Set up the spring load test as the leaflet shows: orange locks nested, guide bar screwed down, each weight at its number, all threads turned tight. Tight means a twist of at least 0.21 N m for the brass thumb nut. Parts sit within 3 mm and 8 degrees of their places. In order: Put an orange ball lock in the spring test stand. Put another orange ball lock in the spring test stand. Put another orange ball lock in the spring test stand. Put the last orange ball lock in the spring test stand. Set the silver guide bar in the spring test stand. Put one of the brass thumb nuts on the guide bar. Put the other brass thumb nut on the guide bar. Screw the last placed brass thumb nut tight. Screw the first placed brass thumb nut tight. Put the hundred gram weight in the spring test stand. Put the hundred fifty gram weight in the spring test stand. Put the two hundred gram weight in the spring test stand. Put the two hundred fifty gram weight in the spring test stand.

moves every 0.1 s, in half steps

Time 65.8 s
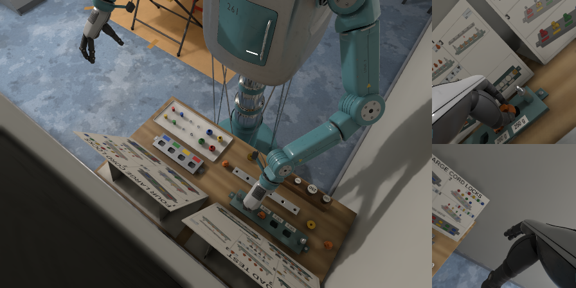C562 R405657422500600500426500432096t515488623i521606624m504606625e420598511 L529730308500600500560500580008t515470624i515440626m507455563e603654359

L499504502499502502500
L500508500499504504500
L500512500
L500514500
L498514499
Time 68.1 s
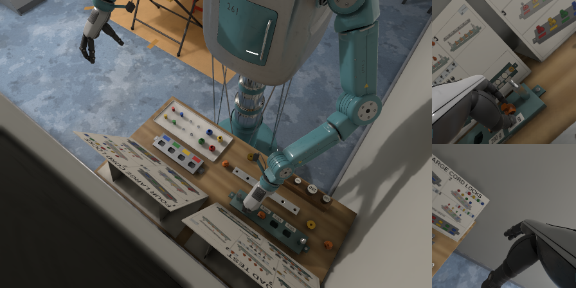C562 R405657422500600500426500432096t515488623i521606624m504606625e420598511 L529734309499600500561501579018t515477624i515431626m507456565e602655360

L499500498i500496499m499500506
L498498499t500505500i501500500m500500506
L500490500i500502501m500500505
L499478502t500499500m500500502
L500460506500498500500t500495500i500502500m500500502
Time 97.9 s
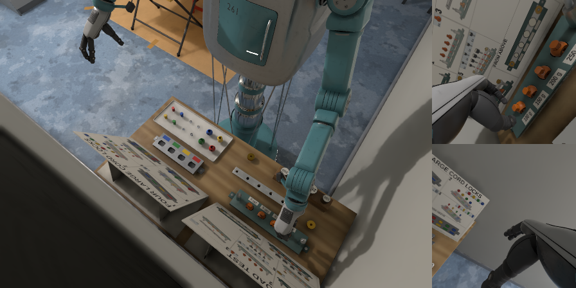C562 R405657422500600500426500432096t515488623i521606624m504606625e420598511 L560725285539591485561487578019t515477624i515429626m506456575e590664372

Lt500527501i504473501m498472544
Lt500531498i507471498m498449544
Lt501523497i506480497m498448527
Li505491497m503467507
Li502496499m503482500
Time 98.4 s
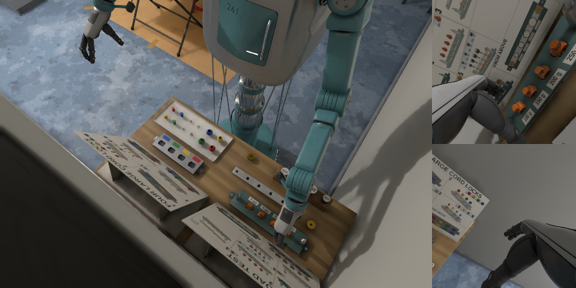C562 R405657422500600500426500432096t515488623i521606624m504606625e420598511 L560725285539591485561487578096t515511623i523396625m504403626e590664372

hold
hold
L497498510501500504500t500493501i500506501m500503500
L493496523502500507500t500488501i500512501m500510500
L485492541505498512500t499484501i500514501m500512500
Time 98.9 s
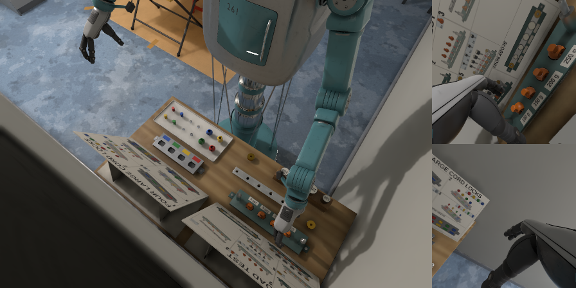C562 R405657422500600500426500432096t515488623i521606624m504606625e420598511 L559725287537592485561488578096t516508624i523398625m506397625e591665374

L479488563507496517500t499487500i500512500m500512500
L473486580509496524500t500487500i500512500m500512500
L470484591510496528500t500486500i500512500m500512500
L467484594510496528500t500493500i500511500m500512500
L467488593511496526500t500495500i500505500m500505500e529504568
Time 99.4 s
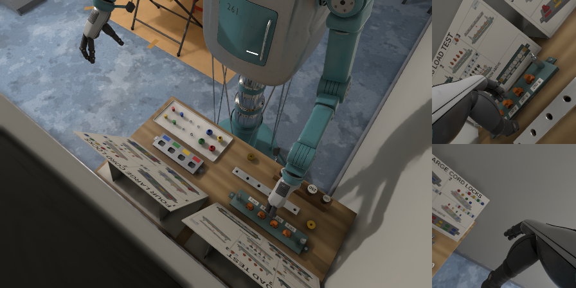C562 R405657422500600500426500432096t515488623i521606624m504606625e420598511 L551721309516598494560495580051t515486624i523420625m506418625e596668391

L472506584509496524500t500497500i500504500m500505500e536496553
L476528570508496521500t500499500i500501500m500501500e537492536
L483546547506498514500t500495499i500504499m500504499e520496523
L490556526504500507500t500501500i500501500m500501500e503500511
L495548511t500496500i500502500m500503500
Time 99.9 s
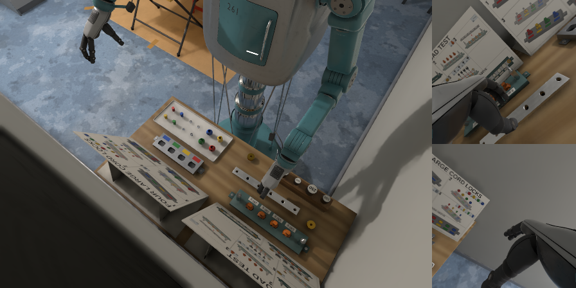C562 R405657422500600500426500432096t515488623i521606624m504606625e420598511 L545729325501600500559499581043t515482624i523425625m506423625e602668400

L499532504499500502500t500501500i500499500m500501500
L500516500
hold
L500500500m500499500
hold
hold
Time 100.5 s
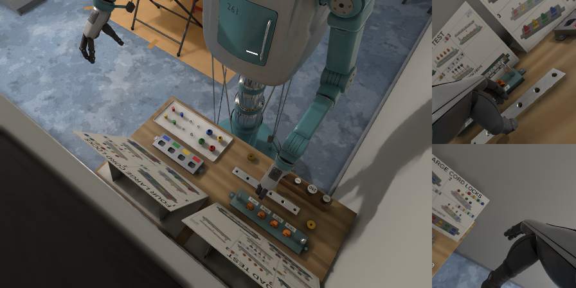C562 R405657422500600500426500432096t515488623i521606624m504606625e420598511 L544734325500600500559500581044t515483624i523424625m506424625e601668400

L502510499
L503520497
L502526499
L500524500
L498514499
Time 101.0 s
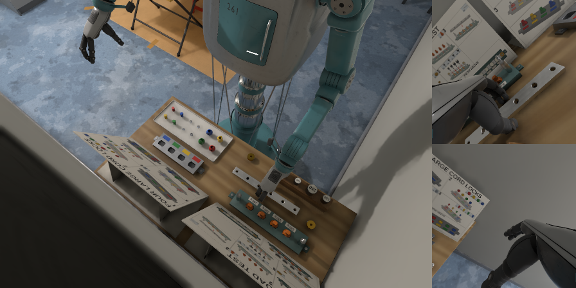C562 R405657422500600500426500432096t515488623i521606624m504606625e420598511 L545739325500600500559500581044t515483624i523424625m506423625e601668399

hold
L500500500
hold
Lt500498500i500502500m500502500
Lt500495500i500504500m500504500
Lm500504500
Li500504500m500504500
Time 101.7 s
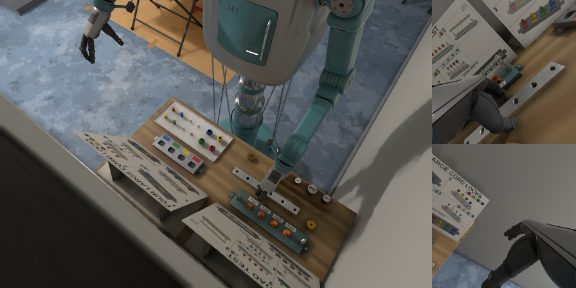C562 R405657422500600500426500432096t515488623i521606624m504606625e420598511 L545739325500600500559500581037t515479624i523427625m506427625e600668399

Lt500497500i500504500m500504500
Lt500497500m500504500
Lt500497500i500504500m500504500
Lt500497500i500504500m500504500
Lt500497500m500499500
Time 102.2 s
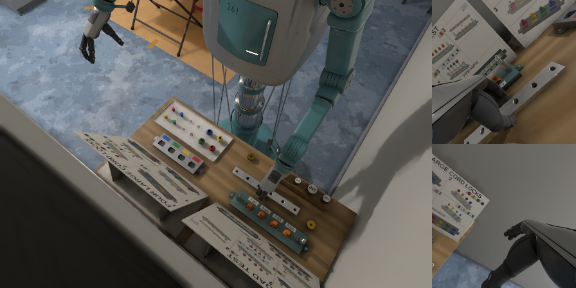C562 R405657422500600500426500432096t515488623i521606624m504606625e420598511 L545739325500600500559500581028t515476624i524433625m506432625e600668399

Lt500499500i500498500m500499500
Lt500495499i500501499m500502499
Lt501490498i500505499m500506499
L500498500t501485496i499508498m500508497
L500490500m500507498
L500476500i499507499m500508498
L499454498
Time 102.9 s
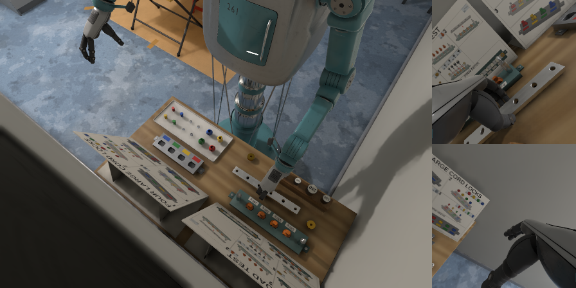C562 R405657422500600500426500432096t515488623i521606624m504606625e420598511 L545737325500600500559500581025t516473624i524433625m507433625e601668400

L500434494
L501420484502502501500
L501418471
L499428449
L498446430
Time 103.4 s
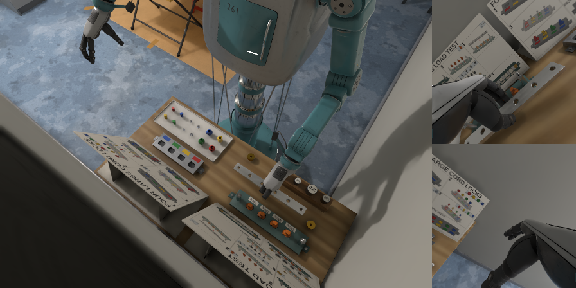C562 R405657422500600500426500432096t515488623i521606624m504606625e420598511 L545718319500600501560500580025t516473624i524433625m507433626e604667394

L497468413498502499500
L499488408
L501496421
L501498442
L500504466
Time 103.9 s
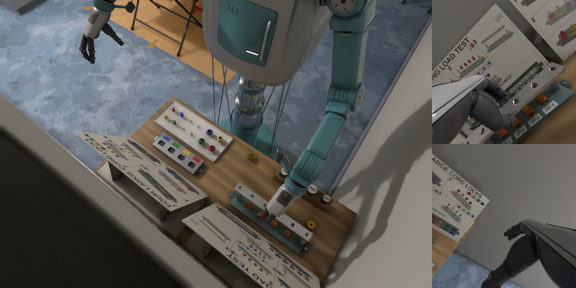C562 R405657422500600500426500432096t515488623i521606624m504606625e420598511 L545714298500600500560500580025t516473624i524433626m507433626e600664376

L498508485
L499506498
L500502500
hold
hold
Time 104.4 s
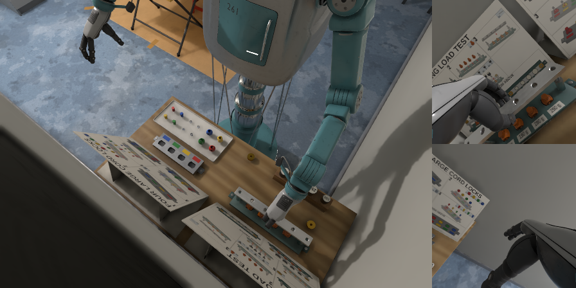C562 R405657422500600500426500432096t515488623i521606624m504606625e420598511 L545716296500600500560500580025t516473624i524433626m507433626e599664375

L499502502
L499508502499502502500
hold
hold
hold
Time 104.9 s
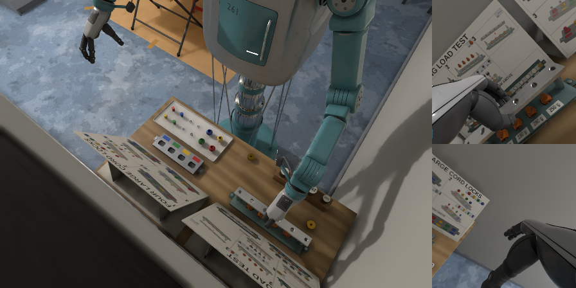C562 R405657422500600500426500432096t515488623i521606624m504606625e420598511 L545717297499600500561501579025t516473624i524433626m507433626e599664375

L502500501498498499500
L502504501
L499508502
L499508502
L500504500
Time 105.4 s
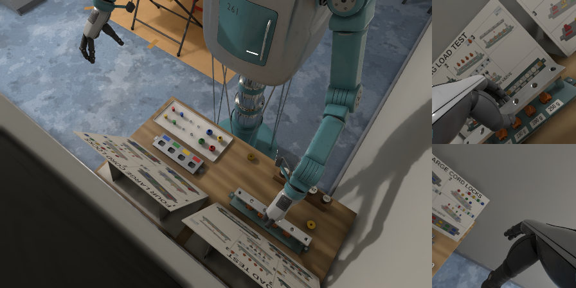C562 R405657422500600500426500432096t515488623i521606624m504606625e420598511 L545719297500600499560501580025t516473624i524433626m507433626e599664376

hold
hold
L500508500
L500518500
L500522500
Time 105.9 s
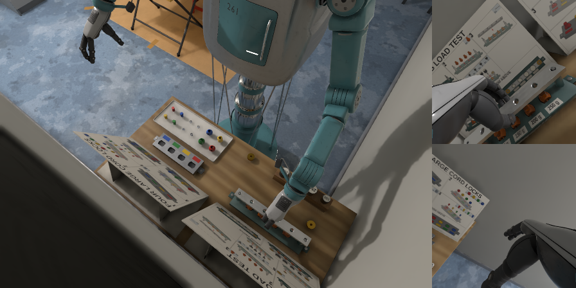C562 R405657422500600500426500432096t515488623i521606624m504606625e420598511 L545721297500600499560501580025t516473624i524433626m507433626e598664376

L500518500
L500510500
hold
hold
L500502500t501490498i499506499m499506498
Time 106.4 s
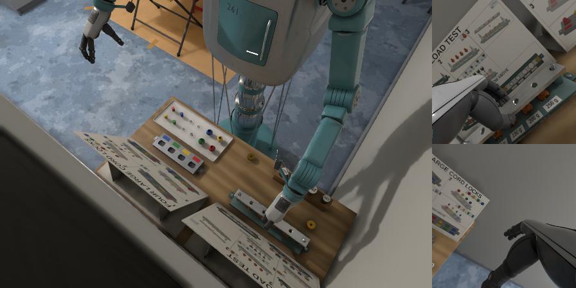C562 R405657422500600500426500432096t515488623i521606624m504606625e420598511 L545724297500600499560501580025t516473624i524433626m507433626e598664376

Lt500497499i500502499m500502499
Lt500501500i500499500m500499500
Lt500501500i500498500m500498500
L499500502t500501500i500498500m500498500
L499498502t500502500i500497500m500497500
L500498500t500506500i500494500m500494500
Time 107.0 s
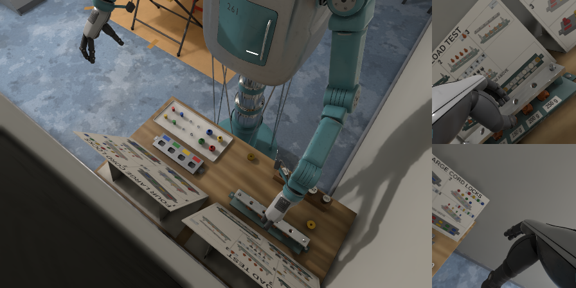C562 R405657422500600500426500432096t515488623i521606624m504606625e420598511 L545724297500600499560501580031t515476624i524430625m507430626e598664376

Lt500505500
Lt500503500
hold
L500498500t500502501i500498500m500498500
L500490500
L502480501500498500500t500502500
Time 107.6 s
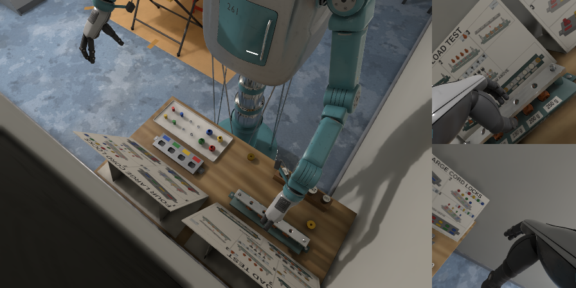C562 R405657422500600500426500432096t515488623i521606624m504606625e420598511 L545723297500600499560501580043t515482625i524424626m507424626e598664376

L508470500500494500500
L519464500500490500500
L539476495500478500500
L561490492502464501500
L583500490502452501500
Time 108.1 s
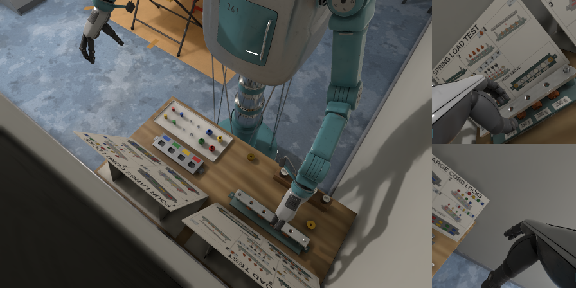C562 R405657422500600500426500432096t515488623i521606624m504606625e420598511 L553716296499600499546501589044t515483624i524424626m507424626e601665380

L595500489501444498500
L600506489501440498500
L597514490501442498500
L580532491500452500500
L559548493500464500500
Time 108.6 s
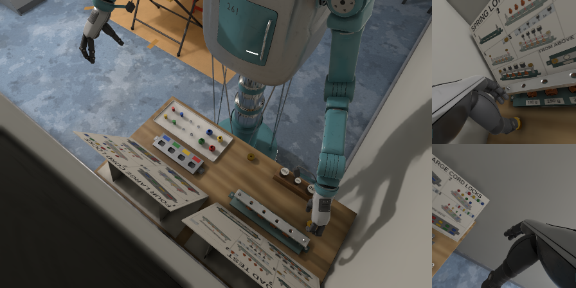C562 R405657422500600500426500432096t515488623i521606624m504606625e420598511 L576718293500600500502500600044t515483624i524424626m507424626e599667387

L535558494501478498500
L518558497501488498500
L508544500
L502528501500498500500
L500514500
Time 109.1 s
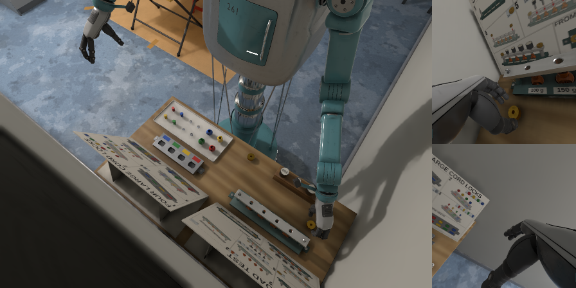C562 R405657422500600500426500432096t515488623i521606624m504606625e420598511 L583732293500600500487500599044t515483624i524424626m507424626e595668386

hold
hold
hold
L500512500
L501522498
